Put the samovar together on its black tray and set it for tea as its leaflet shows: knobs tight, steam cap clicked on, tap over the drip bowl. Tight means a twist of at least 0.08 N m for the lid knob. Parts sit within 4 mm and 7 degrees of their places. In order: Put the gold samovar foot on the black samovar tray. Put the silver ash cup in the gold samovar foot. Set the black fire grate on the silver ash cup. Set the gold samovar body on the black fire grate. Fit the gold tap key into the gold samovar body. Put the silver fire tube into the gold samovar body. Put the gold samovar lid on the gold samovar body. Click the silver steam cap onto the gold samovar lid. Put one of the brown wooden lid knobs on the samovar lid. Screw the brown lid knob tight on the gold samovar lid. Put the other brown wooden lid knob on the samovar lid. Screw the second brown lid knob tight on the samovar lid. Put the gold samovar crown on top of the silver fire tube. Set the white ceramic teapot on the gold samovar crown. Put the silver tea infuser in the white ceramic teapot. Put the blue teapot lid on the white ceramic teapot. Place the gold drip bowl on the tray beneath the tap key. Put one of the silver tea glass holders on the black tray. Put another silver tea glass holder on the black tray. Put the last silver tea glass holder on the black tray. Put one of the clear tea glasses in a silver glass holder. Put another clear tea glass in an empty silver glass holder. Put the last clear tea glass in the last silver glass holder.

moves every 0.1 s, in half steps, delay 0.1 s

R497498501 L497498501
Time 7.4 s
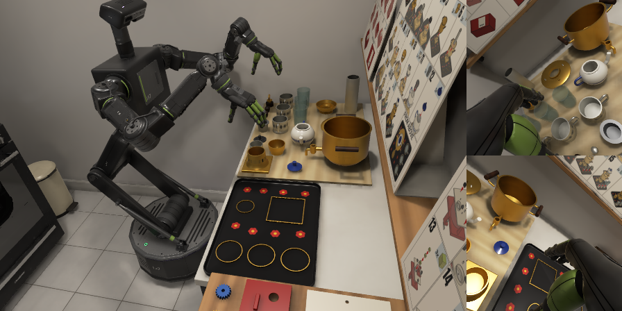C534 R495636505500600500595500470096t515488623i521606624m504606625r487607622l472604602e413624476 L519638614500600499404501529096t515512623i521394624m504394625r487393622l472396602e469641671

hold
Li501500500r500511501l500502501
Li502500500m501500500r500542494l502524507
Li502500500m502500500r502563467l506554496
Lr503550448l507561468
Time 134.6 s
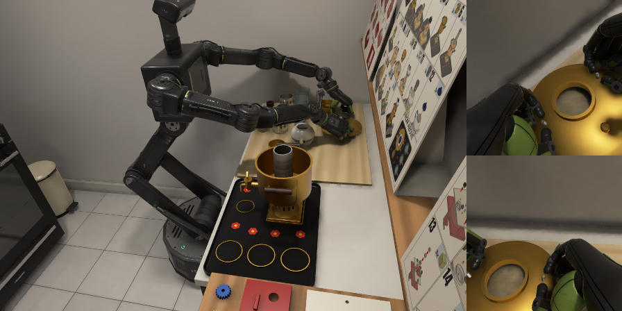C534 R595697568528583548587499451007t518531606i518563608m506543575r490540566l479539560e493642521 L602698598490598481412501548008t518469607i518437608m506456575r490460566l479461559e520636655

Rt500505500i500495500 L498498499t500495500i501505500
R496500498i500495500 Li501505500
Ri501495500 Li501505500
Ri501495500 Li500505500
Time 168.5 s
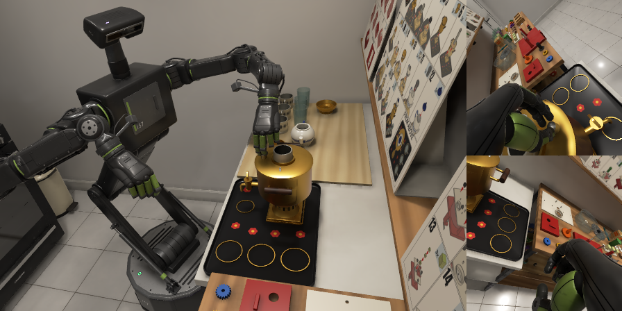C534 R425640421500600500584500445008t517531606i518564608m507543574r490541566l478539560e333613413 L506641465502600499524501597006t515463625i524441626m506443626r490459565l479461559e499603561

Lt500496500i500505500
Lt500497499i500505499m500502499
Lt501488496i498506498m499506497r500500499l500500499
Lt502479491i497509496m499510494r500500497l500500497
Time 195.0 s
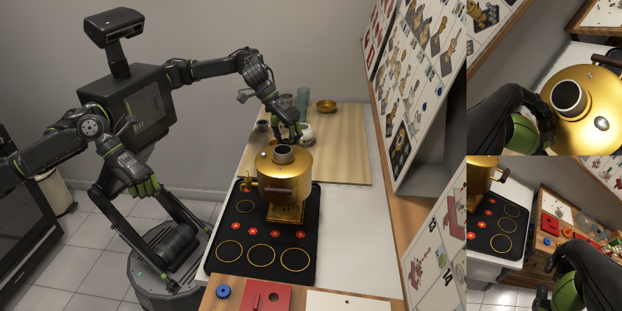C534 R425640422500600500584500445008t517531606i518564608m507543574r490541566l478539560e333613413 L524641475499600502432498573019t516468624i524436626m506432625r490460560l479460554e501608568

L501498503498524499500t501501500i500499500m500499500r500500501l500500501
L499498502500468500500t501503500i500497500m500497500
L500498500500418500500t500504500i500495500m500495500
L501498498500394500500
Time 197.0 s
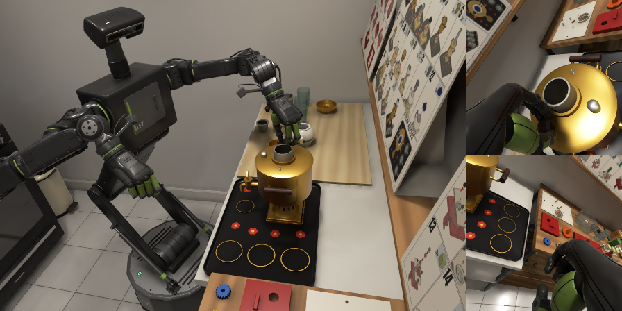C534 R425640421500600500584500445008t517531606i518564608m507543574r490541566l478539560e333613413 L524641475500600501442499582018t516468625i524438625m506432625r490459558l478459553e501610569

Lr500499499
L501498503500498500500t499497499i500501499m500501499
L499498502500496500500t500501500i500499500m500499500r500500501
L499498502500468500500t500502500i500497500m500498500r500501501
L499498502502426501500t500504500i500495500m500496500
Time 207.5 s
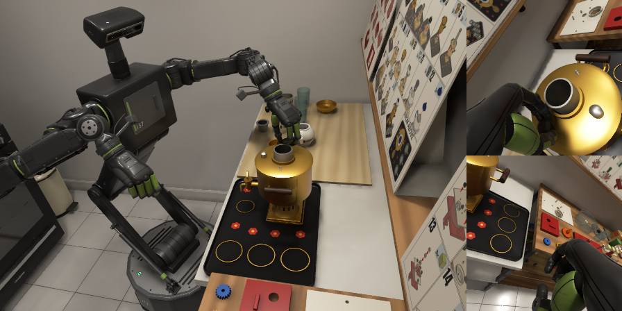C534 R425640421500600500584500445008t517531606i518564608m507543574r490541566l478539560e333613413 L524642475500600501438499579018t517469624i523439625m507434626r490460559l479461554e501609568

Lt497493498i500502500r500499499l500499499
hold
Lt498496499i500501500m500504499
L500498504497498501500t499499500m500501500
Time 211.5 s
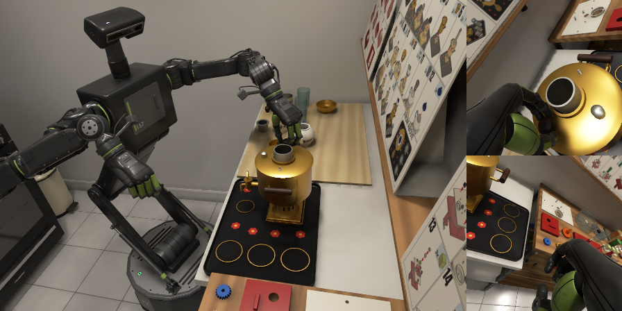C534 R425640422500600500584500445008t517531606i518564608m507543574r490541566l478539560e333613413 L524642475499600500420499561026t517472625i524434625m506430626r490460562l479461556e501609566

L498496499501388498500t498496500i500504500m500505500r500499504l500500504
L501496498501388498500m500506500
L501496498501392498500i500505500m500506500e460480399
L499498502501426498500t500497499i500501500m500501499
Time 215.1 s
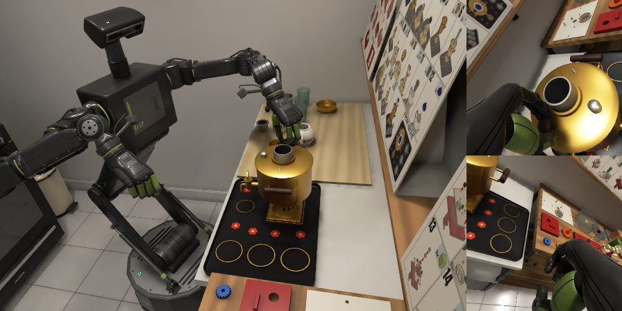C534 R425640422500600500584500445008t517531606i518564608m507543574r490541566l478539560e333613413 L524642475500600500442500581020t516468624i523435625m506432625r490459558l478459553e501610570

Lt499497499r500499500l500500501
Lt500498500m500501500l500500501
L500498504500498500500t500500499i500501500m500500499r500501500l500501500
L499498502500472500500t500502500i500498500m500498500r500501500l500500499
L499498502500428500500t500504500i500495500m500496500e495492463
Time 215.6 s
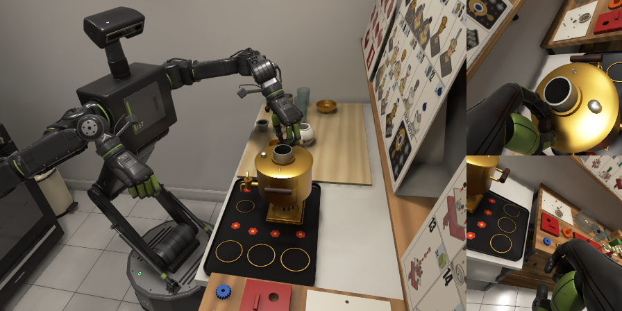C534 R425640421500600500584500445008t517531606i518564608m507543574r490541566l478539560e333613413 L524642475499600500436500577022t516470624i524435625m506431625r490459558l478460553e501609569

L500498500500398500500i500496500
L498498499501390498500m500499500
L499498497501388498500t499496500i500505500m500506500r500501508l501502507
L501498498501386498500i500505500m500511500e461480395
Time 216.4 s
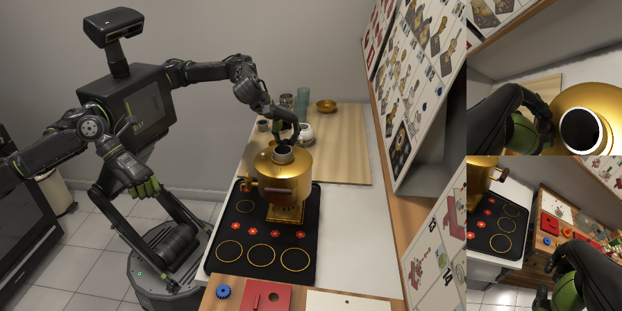C534 R425640421500600500584500445008t517531606i518564608m507543574r490541566l478539560e333613413 L524642474500600500405500470022t515471625i524437626m506431626r490460566l479461559e493604544

Lt501486497i499505498m500510498r500500497l500499498
L499498502t501487497i499504498l501500497
Lt501486496i499505498r500500497l501500497
Lt501484495i499506498m499509497r500500497l501499498
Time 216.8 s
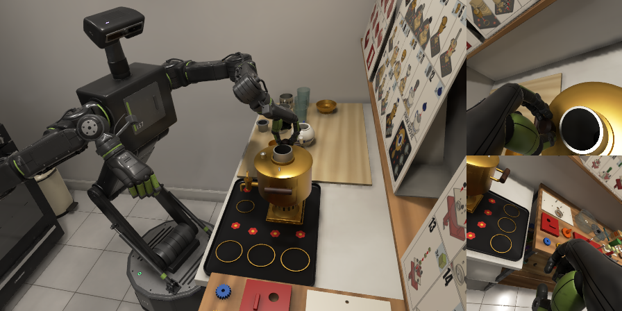C534 R425640421500600500584500445008t517531606i518564608m507543574r490541566l478539560e333613413 L524642475500600500404499471019t515469625i524438625m507434626r490460563l479461556e493604544

Lt501483495i499507498m499510497r500500497l500500498
L498498504500512500500m499510496r500500497l500500498
L498498504500534500500r500500497l500500498
L498498505498550499500l500499498
L498498505498556499500r500499497l500499498
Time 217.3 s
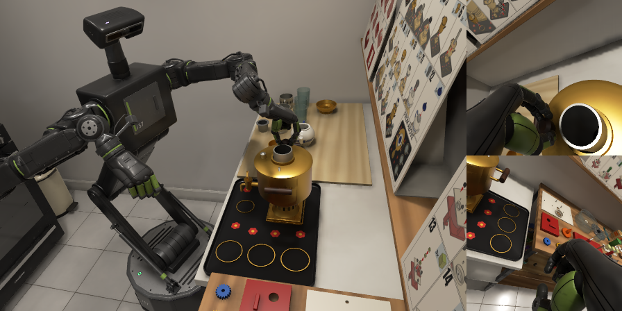C534 R425640421500600500584500445008t517531606i518564608m507543574r490541566l478539560e333613413 L524642474500600500402500482018t516469625i524438625m506434626r491460560l479460554e494604547

L500498504499556502500
L500498504499556502500t499482494m500511496l500499498e516506549
L500498504500556500500t500479493i498508498m500512496r499499499
L498498505500556500500t500477491i498509497m500513495l500499499
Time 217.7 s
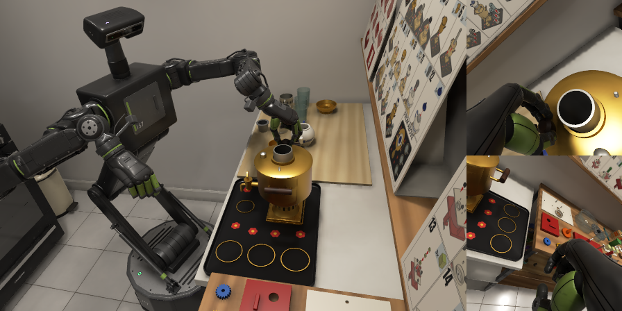C534 R425640421500600500584500445008t517531606i518564608m507543574r490541566l478539560e333613413 L524642475500600500403500524018t516469625i524439625m506435625r491459557l479459552e499606557

L499498506499556502500r499498499
L500498504499556502500t499478492
L500498504499556502500e506512531
L500498504497556501500
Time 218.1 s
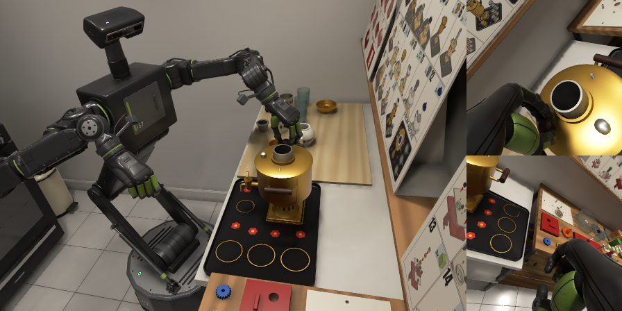C534 R425640421500600500584500445008t517531606i518564608m507543574r490541566l478539560e333613413 L524642475500600500424499565017t516468624i524439625m506435626r490457556l478458551e501609567

L500498504497542501500
L500498504500520500500
L501498503500506500500t499481493i499506498m500512495
Lt498485495i499504499m500511496
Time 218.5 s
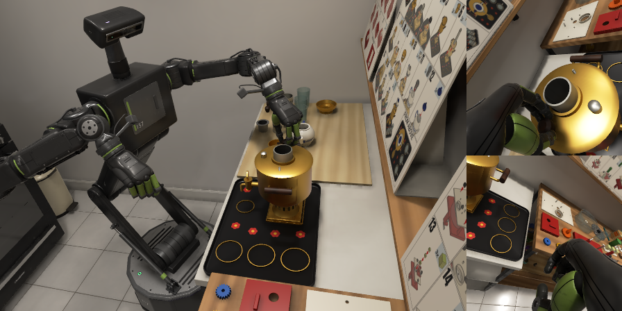C534 R425640421500600500584500445008t517531606i518564608m507543574r490541566l478539560e333612413 L524642475500600500442500582017t515468624i524439625m506435626r490457556l478458551e502611570

hold
L498498504500506500500
L498498504500524500500
L500498504499530502500
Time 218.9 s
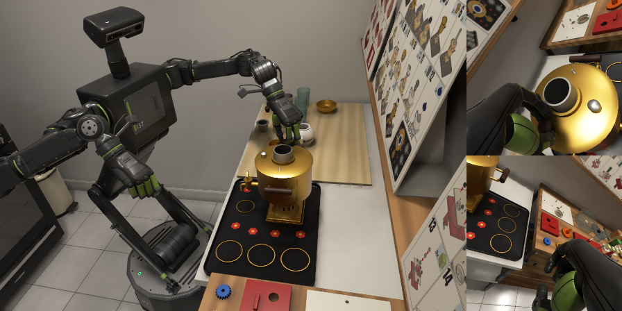C534 R425640421500600500584500445008t517531606i518564608m507543574r490541566l478539560e333612413 L524642475500600500446500584018t515469624i524439625m506435626r490457556l478458551e502611570

L500498504499518502500
Lt499483494i499505498
hold
Lt499482494m500512495
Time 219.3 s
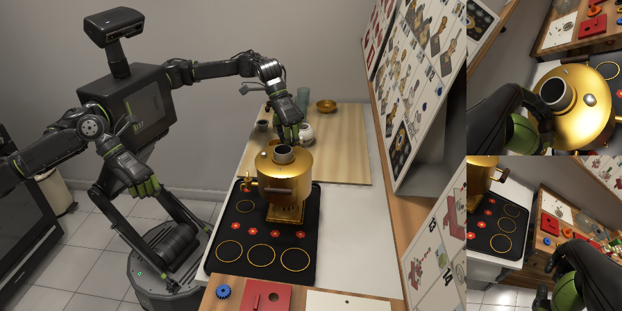C534 R425640421500600500584500445008t517531606i518564608m507543574r490541566l478539560e333612413 L524642475499600500456500590017t515469624i524439625m506435626r490457556l478458551e502612571

Lt499490497i499503499m500507497
L498498504500498500500t500499500i500501500m500501500
L498498504500478500500t500502500i500498500m500498500
L499498502503444499500t500504500i500496500m500496500e497478483
L497498501503416499500t500507500i500493500m500495500r500501502l500501501
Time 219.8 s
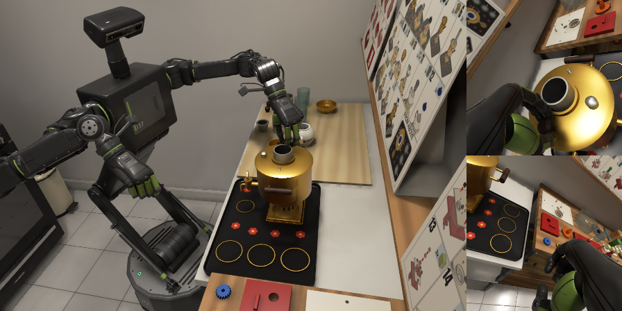C534 R425640421500600500584500445008t517531606i518564608m507543574r490541566l478539560e333613413 L524642475499600500439499579023t515471624i524436625m505431626r490457556l478458551e501610569

L497496501501406498500i500493500m500496499r500502504l500502504
L498496499499404497500t500503500i500496501m501500500r500501503l500501503
L500498500499404497500i500499500r500501506l501501505e480478428
L500498500500406500500t500494500i500505500m501510500r500501507l501501506
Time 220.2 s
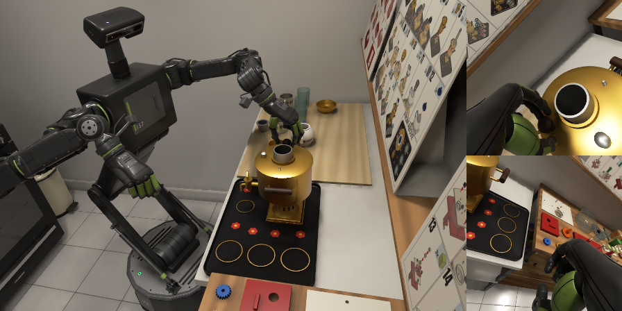C534 R425640421500600500584500445008t517531606i518564608m507543574r490541566l478539560e333613413 L524642475500600500405500530032t515476624i524430626m506429625r490459559l478460554e500607561

L500496500500406500500i500506500m500506500
L497496501503424499500m500500499
L497498501503462499500t500495500i500505500
L498498504500490500500i500506500
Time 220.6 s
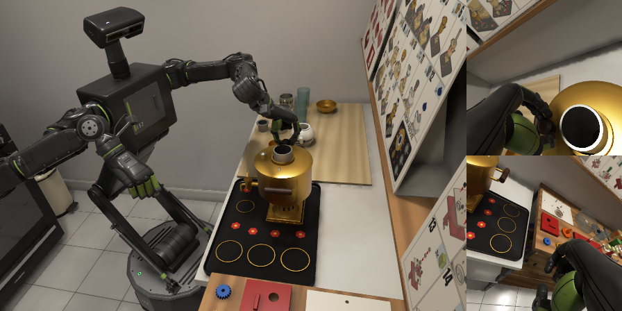C534 R425640421500600500584500445008t517531606i518564608m507543574r490541566l478539560e333613413 L524642474500600500404500471022t515470625i524436626m507431625r490460566l479461560e493604544

Lt500496500i500501500
L500498504500502500500t501494498i499504498m500504499r500500499l500500499
Lt501487495i498507497m499507498r500500497l500500497
Lt502480493i498511497m499510497l501500497
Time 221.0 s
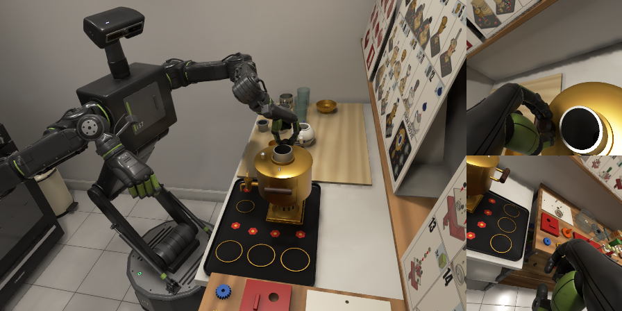C534 R425640421500600500584500445008t517531606i518564608m507543574r490541566l478539560e333613413 L524642474500600500404500471019t515469624i524437625m506432625r490460565l478461558e493604544

L498498504t502483495i498509498m500507498r500500497
Lt502485495i499508497m500506498r500500497l501499497
L498498504500510500500i499508497
L498498504499532502500r500500497e513498530
L498498505499550502500t501486495r500499497l500500498
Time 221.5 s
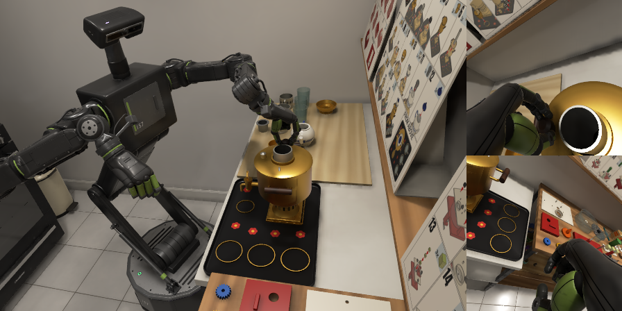C534 R425640421500600500584500445008t517531606i518564608m507543574r490541566l478539560e333613413 L524642474500600500403500477018t515468624i524438625m506433625r490460561l479460555e494604547

L499498506500556500500
L499498506500556500500t500484495m500507498r500499497l500499498
L500498504499556502500t500482494i498509497m500508497e516504549
L498498504499556502500t500480493i497510497m500509497r500499498l500499499
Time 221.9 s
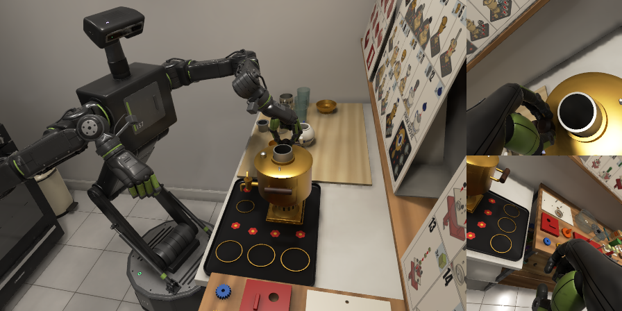C534 R425640421500600500584500445008t517531606i518564608m507543574r490541566l478539560e333612413 L524642475500600500401500517017t516468624i525438625m506433625r490459558l479459552e498605557

L498498504497556501500r500499499l500499499
L498498504497556501500r500499499
L500498504499558502500t499483494r500499499
L500498504500558500500t498481493i499511496
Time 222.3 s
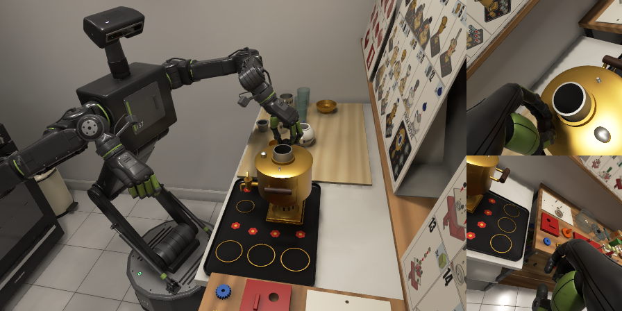C534 R425640421500600500584500445008t517531606i518564608m507543574r490541566l478539560e333612413 L524642475500600500414500551017t517467624i523438625m506433625r490458556l478458551e500607564

L500498504500556500500
L500496504499544502500t497481493i499509497m500510497e502504521
L502496505497522501500m500511496
hold
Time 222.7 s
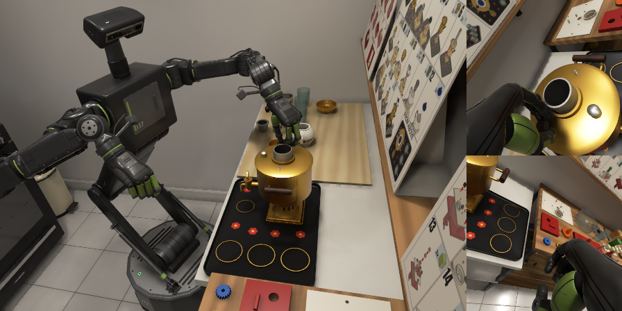C534 R425640421500600500584500445008t517531606i518564608m507543574r490541566l478539560e333613413 L524642475500600500440499580013t517465623i523442624m506432625r490457556l478458551e501610569

hold
L500496504500500500500t496483493i499505498m501512495
hold
hold
L500496504500512500500t495484494i499504499m499513495
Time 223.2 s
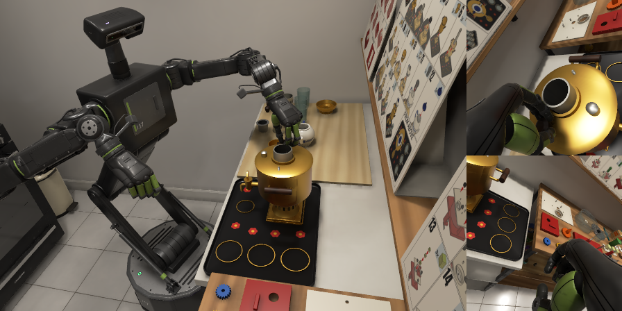C534 R425640421500600500584500445008t517531606i518564608m507543574r490541566l478539560e333613413 L524642475500600500443500582012t516464623i523443623m507432625r490457556l478458551e501610570

L502496505500524500500
L502496505500518500500
Lt496484494m500515495
hold
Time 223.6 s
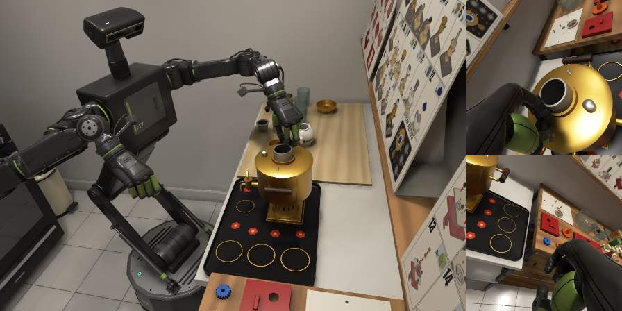C534 R425640421500600500584500445008t517531606i518564608m507543574r490541566l478539560e333613413 L524642475500600500453500588011t516463623i523444623m506432625r490457556l478458551e502611571

hold
L501496507501516503500
L501496507501532503500t495484494i500502500m499516494
L502496505500524500500
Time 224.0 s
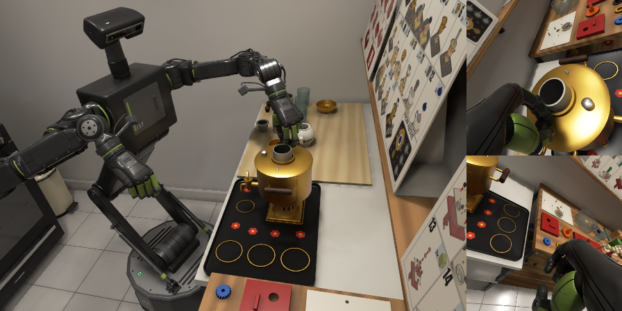C534 R425640421500600500584500445008t517531606i518564608m507543574r490541566l478539560e333613413 L524642475499600500463499593009t516462623i523445623m506431625r490457556l478458551e502612571

hold
Lm499518493
Lt496487495i499505498m499517493
L500498504500500500500
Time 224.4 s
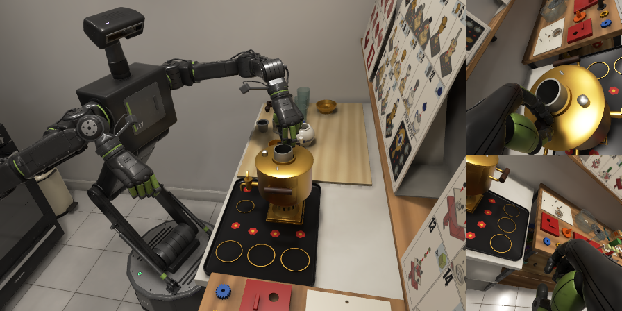C534 R425640421500600500584500445008t517531606i518564608m507543574r490541566l478539560e333613413 L524642475500600500467500594007t514461623i523448623m506431625r490457556l478458551e502612571

hold
hold
hold
L502496505500496500500t498488496m500515495
L502496505500488500500t499495498m500506498
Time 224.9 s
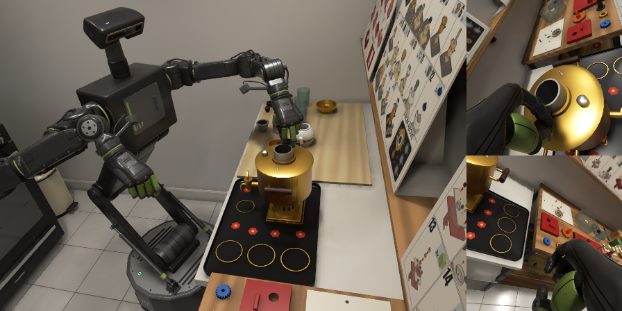C534 R425640421500600500584500445008t517531606i518564608m507543574r490541566l478539560e333613413 L524642475500600500467500594006t513462623i522451622m506432625r490457556l478458551e502612571

L502496505502456501500t500501500i500499500m500499500
L502496505502420501500t500503500i500497500m499497500
L502496505501402498500t500505500i500495501m499497500
L501498503501396498500t500511501i501486503m499496499r500500503l501502502
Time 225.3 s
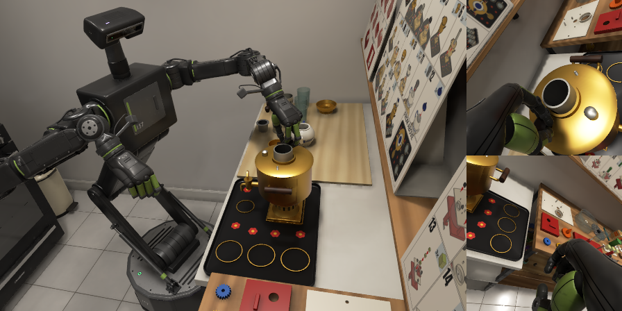C534 R425640421500600500584500445008t517531606i518564608m507543574r490541566l478539560e333613413 L524642475499600500427499568013t513464623i522449622m506425626r490457556l478458551e501609568

L503498503501394498500t501511501i502481503m500498498r500501504l501503503e483470431
L505496504501394498500t502500501i502489504m500502499r500502510l501502508
L505496502501396498500t502493499i500500501m500506499r500502507
L502496501501402498500t502485497i499510499m500508499r500500502l500499502
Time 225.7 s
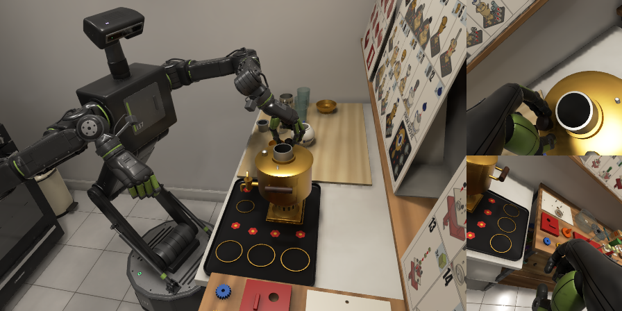C534 R425640421500600500584500445008t517531606i518564608m507543574r490541566l478539560e334613413 L525642475499600499400499497026t515469624i525433626m506424625r490460565l479461558e496604551

L498498504501438498500t502482494i498514496m500509497r500500497l500500497
Lt502481493i498514496m500509498l500500497
Lr500500497l501500498
Lr500500497l501499498
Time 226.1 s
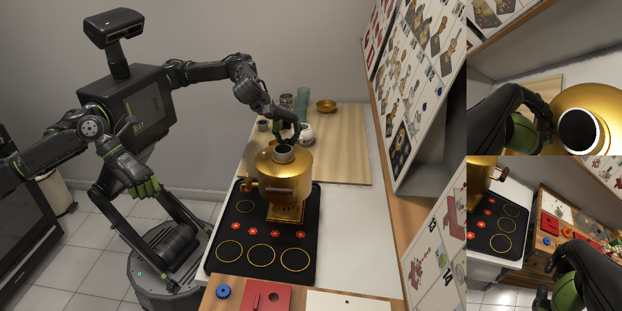C534 R425640421500600500584500445008t517531606i518564608m507543574r490541566l478539560e334613413 L525642474500600499405500470017t515465623i525437626m506429624r490460561l479461556e493604544

Lt502482493l501499498
Lr500500497l500500498
Ll500500498
hold
L498496504499504502500r499499498l500499499
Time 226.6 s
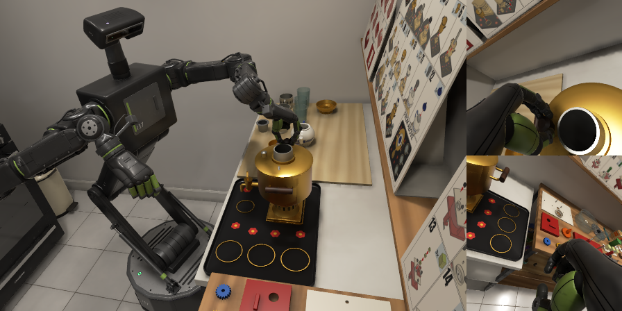C534 R425640421500600500584500445008t517531606i518564608m507543574r490541566l478539560e334613413 L525642475501600500405500470016t515465623i525437626m506429625r491460558l479460552e493604544

L498498505499520502500
L499498506499538502500e515494535
L499498506500548500500r500498499l500499499
L498498505500550500500
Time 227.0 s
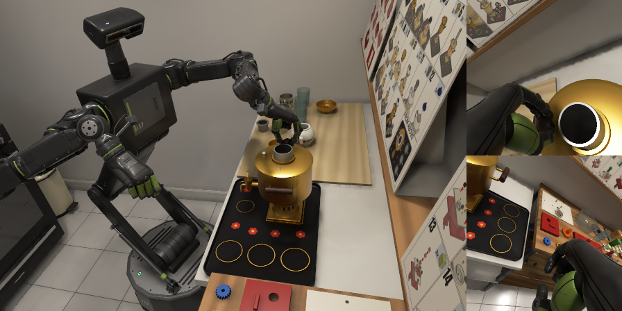C534 R425640421500600500584500445008t517531606i518564608m507543574r490541566l478539560e334613413 L525642475500600500401500487016t518465623i525437626m506430624r490459557l479459552e495604548

L498498505499540502500
L498498505499526502500t498481493i497512496m500508497
L499498506500520500500
L500496504500518500500
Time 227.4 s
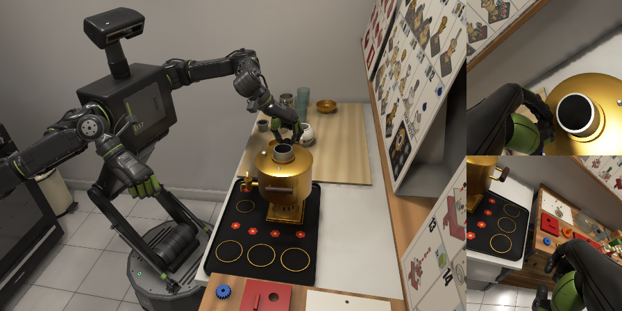C534 R425640421500600500584500445008t517531606i518564608m507543574r490541566l478539560e334613413 L524642475500600500401500513013t519463623i524439625m506430624r490457556l478458551e498604555

L499498506499518502500t496483493
L499498506499520502500
L499498506500530500500
L499496506498542499500t498483494i500504499m500510497
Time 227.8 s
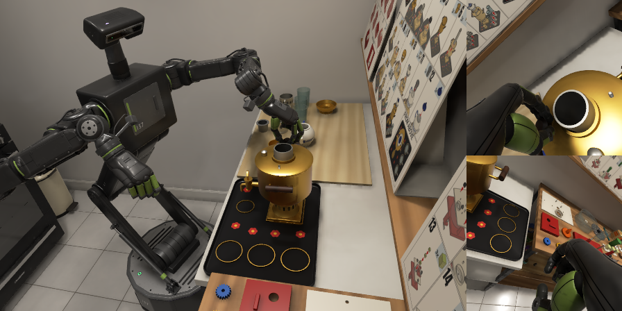C534 R425640421500600500584500445008t517531606i518564608m507543574r490541566l478539560e334613413 L524642475500600500404500528009t517461622i523445623m506430624r490457556l478458551e499605559

L501496507497550501500
L501496507499552502500t497485494i500501500m500512496e508504536
L502496505500550500500
L502496505498550499500t495487495i499506498
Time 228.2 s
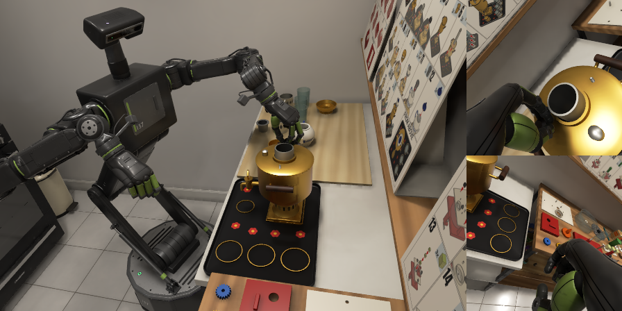C534 R425640421500600500584500445008t517531606i518564608m507543574r490541566l478539560e334613413 L524642475499600501420499560005t518458622i523446623m506430624r490457556l478458551e501607566

L502496505497550501500t499485494m499509497
L503496508498548499500m499509498
L501496507498534499500t499485493i499506498
L502496505
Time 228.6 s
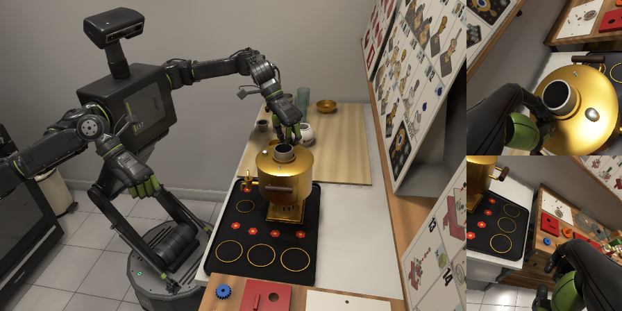C534 R425640421500600500584500445008t517531606i518564608m507543574r490541566l478539560e334613413 L524642475500600500440500580003t520457622i523447624m506432624r490457556l478458551e501609569

Lm500509497
hold
L498498504500500500500
L500498504
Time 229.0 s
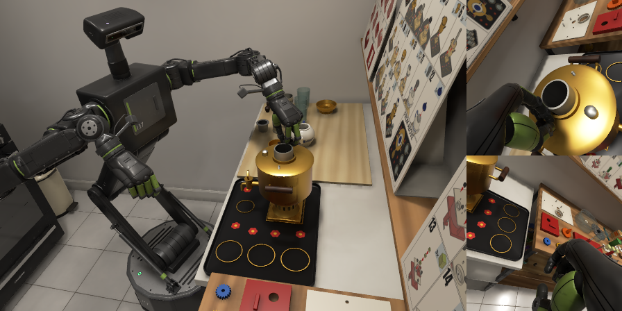C534 R425640421500600500584500445008t517531606i518564608m507543574r490541566l478539560e334613413 L524642475499600500442499581002t520457622i523447624m506432624r490457556l478458551e501610570

hold
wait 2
Lt498486494
L501496507500492500500t497495497i499500499m500506498r500501502l500501501
L502496505500454500500t496510501i501490501m500501500r500502506l501501503e497496481
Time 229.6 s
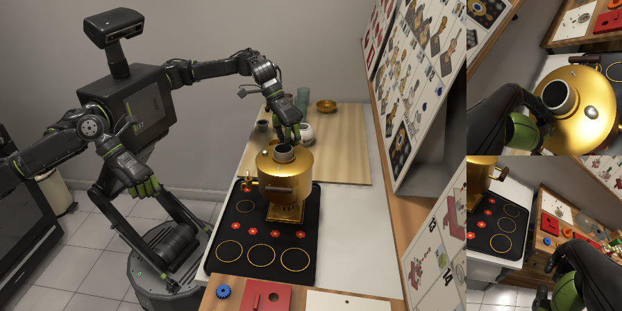C534 R425640421500600500584500445008t517531606i518564608m507543574r490541566l478539560e334613413 L524642475499600500440499580003t520457622i523447624m506432625r490458556l478458551e501610570

L501496503501412498500t495519502i502483502m500499501r500503507l501502507
L499496502501392498500t495520502i501483502m500499500r500501507l500501505
L498496499499388497500t497506502i500498501r500500505l500501505
L498498499501388498500t500489499i499508499m500505499r500500502
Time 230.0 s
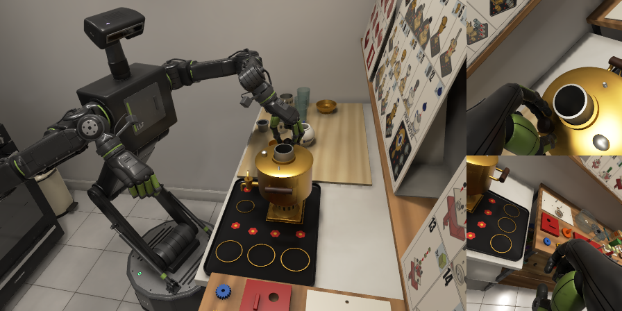C534 R425640422500600500584500445008t517531606i518564608m507543574r490541566l478539560e334613413 L525642475499600500402499521031t515475624i524431626m506429625r490460565l478460558e499607557

L496498498501394498500t501480496i499512498m500508498r500500497l501500499e460480403
L496498500501436498500t502478493i498512497m499511497r500500497
Lt502480493i498511496m499512496r500500497
Lr500500497l500500498
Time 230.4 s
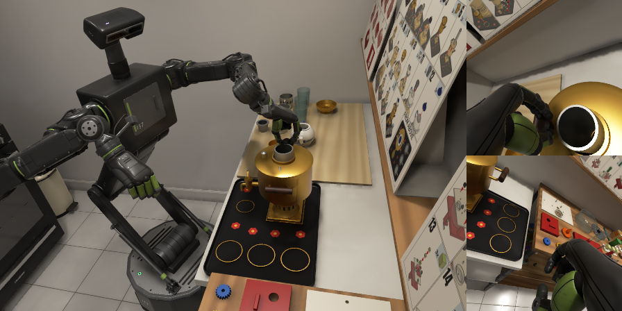C534 R425640421500600500584500445008t517531606i518564608m507543574r490541566l478539560e334613413 L524642474501600500404500471016t514465623i524438625m506430625r490460563l479460557e493604544

L500496504499502502500m500512496l500500498
Lr500500497l500500498
Lr500500497l501499498
hold
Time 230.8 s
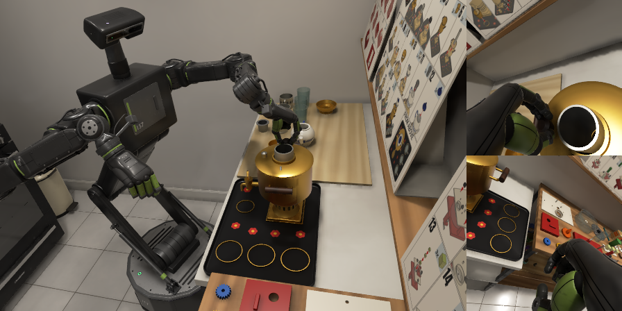C534 R425640421500600500584500445008t517531606i518564608m507543574r490541566l478539560e334613413 L525642475500600500404500472016t515466624i524439625m506431625r490460559l479460554e493604544

Li498508498r500499498l500499498
hold
hold
L498496504t503480492r499499499l500499499
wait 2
L498496504500524500500r500498499l500500499
L498496505500546500500
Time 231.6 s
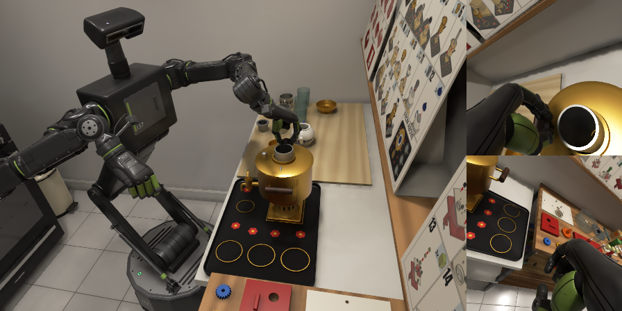C534 R425640421500600500584500445008t517531606i518564608m507543574r490541566l478539560e334613413 L524642475500600500403500474016t515465624i523439625m506431625r490458557l478458552e494604546

L498496505500554500500e519498550
L498496505500556500500
L499496506499556502500t499482493i499508497
L499496506499556502500
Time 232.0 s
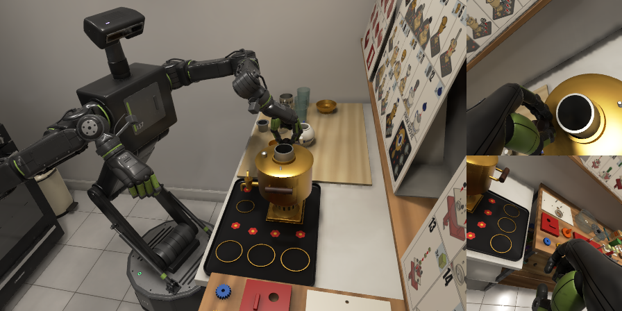C534 R425640421500600500584500445008t517531606i518564608m507543574r490541566l478539560e333613413 L524642475500600500401500514014t519464623i523439625m506432625r490457556l478458551e498605557

L499496506499556502500t496483493
L501496507497554501500t495483493m500512495
L503496508497554501500e509510539
L503496508500556500500t494486494i500501500m500512495
